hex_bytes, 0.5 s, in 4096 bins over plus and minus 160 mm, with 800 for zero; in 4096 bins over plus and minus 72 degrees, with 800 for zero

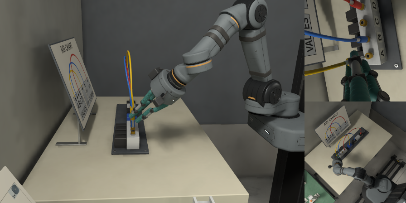R -48 315 896, -61 71 36, 74 35 58, 17. Camera 442, 1 28 96, 100 -3 0

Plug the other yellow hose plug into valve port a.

78484388380C8077F5FFF
